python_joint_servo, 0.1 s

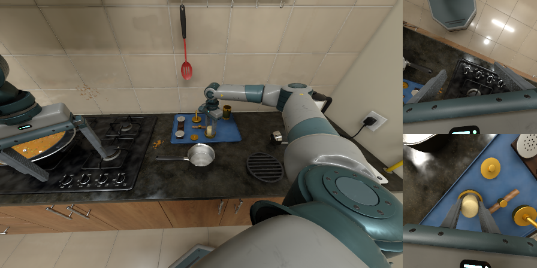R joints 82 59 -91 91 -94 82 -62, 619 -439 43, 0 0 -100, 100 9 0, 43. L joints 106 35 -85 116 -72 97 -98, 505 131 281, 0 0 -100, 0 100 0, 128. Torso joints 733. Head -33 43. Camera 125 -47 603, 61 -40 -69, -55 -84 0
right.servo_j([1.435, 1.031, -1.594, 1.594, -1.646, 1.428, -1.087])
right.gripper.move(0.043)
left.servo_j([1.851, 0.610, -1.489, 2.019, -1.258, 1.686, -1.706])
left.gripper.move(0.128)
torso.move(0.733)
head.move(-0.580, 0.752)

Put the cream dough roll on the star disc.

right.servo_j([1.434, 1.031, -1.594, 1.591, -1.644, 1.427, -1.090])
right.gripper.move(0.058)
